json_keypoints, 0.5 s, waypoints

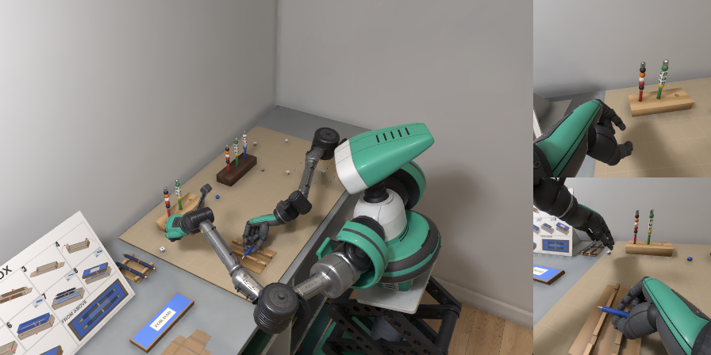R 423 227 28, 0 64 -77, 100 1 0, 3, tips 16 33 124, 16 59 126, 6 44 75, -10 40 66, -22 39 59. L 606 319 89, 11 -46 -88, -97 -25 1, 12, tips 15 -28 124, 15 -66 126, 6 -44 74, -10 -40 66, -21 -39 60. Base. Camera -165 1137 1092, 41 -70 -58, -86 -51 1
{"right": {"points": [423.2, 150.5, 120.1, 411.4, 227.4, 28.0, 434.8, 227.5, 28.1], "thumb": [16.3, 33.1, 124.4], "index": [15.6, 59.2, 125.7], "middle": [6.5, 43.6, 74.7], "ring": [-9.6, 40.1, 65.8], "little": [-21.6, 39.3, 59.3]}, "left": {"points": [592.2, 373.6, 194.9, 590.3, 314.5, 89.3, 621.2, 322.6, 89.0], "thumb": [15.5, -27.9, 124.3], "index": [15.1, -65.8, 125.8], "middle": [6.4, -43.9, 73.8], "ring": [-9.8, -39.9, 65.9], "little": [-21.0, -39.4, 59.6]}, "base": [0.0, 0.0, 0.000]}

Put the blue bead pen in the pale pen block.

{"right": {"points": [422.7, 150.5, 149.9, 412.4, 227.3, 57.7, 433.3, 227.4, 57.8], "thumb": [15.9, 40.9, 122.8], "index": [17.1, 49.7, 123.4], "middle": [6.5, 43.6, 72.3], "ring": [-9.6, 40.1, 63.8], "little": [-21.2, 39.7, 58.1]}, "left": {"points": [592.3, 373.1, 194.5, 590.3, 314.0, 88.8, 621.4, 322.1, 88.6], "thumb": [15.6, -27.7, 124.3], "index": [14.9, -65.9, 125.7], "middle": [6.4, -44.0, 73.8], "ring": [-9.8, -39.8, 65.8], "little": [-20.8, -39.5, 59.7]}, "base": [-0.2, -0.3, 0.000]}
